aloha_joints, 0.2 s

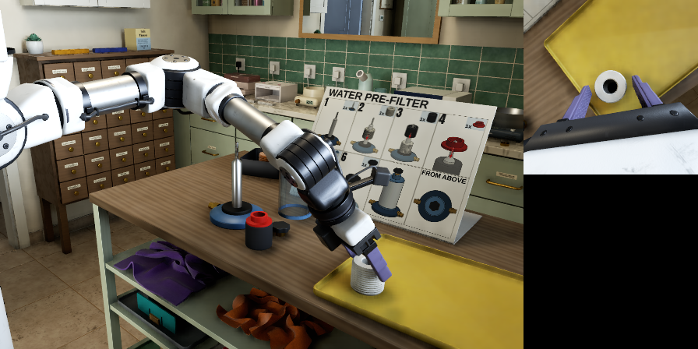R joints 8 96 101 112 123 74 -87, 546 -491 936, 43 -36 -83, -65 -76 0, 73. Torso joints 684. Camera -143 -632 1314, 85 42 -32, 44 -90 1
[0.143, 1.678, 1.757, 1.948, 2.146, 1.287, -1.525, 0.67, 0.684]

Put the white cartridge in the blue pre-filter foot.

[0.150, 1.653, 1.784, 1.932, 2.180, 1.270, -1.531, 0.67, 0.684]
